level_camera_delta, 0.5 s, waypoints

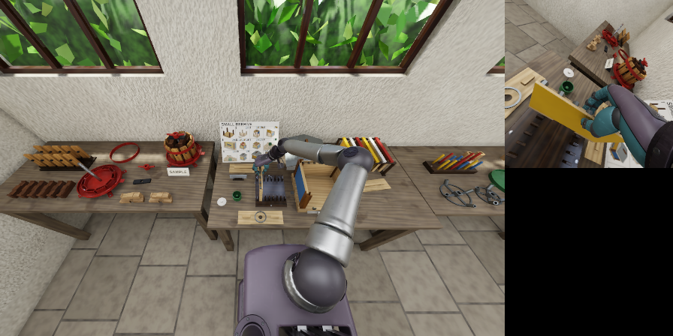R 50 795 584, 0 100 0, -100 0 1, 11, tips 15 35 124, 24 61 125, 6 61 125, -9 40 59, -21 40 54. Base. Head 0 52. Camera 1759, 0 79 61, 100 0 0

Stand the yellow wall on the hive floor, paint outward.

R580410470500538500489t502518494i498492497m499491496r499501497l500502497 B500500500
